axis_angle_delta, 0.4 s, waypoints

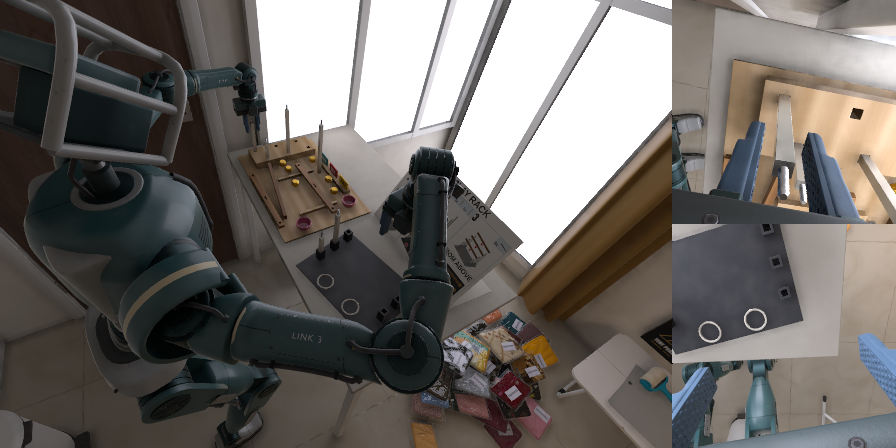R 458 -299 328, -1 -2 -100, 1 -100 2, 110. L 543 526 143, 0 0 -100, 98 -21 0, 30. Base. Camera 41 -518 869, 46 48 -74, 77 -63 8

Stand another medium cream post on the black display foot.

right position: 0.0 0.0 0.0; rotation: 0.74 -0.67 -0.01 0.6
left position: 0.0 0.0 0.0; gripper: 0.0
base: 0.0 0.0 0.0
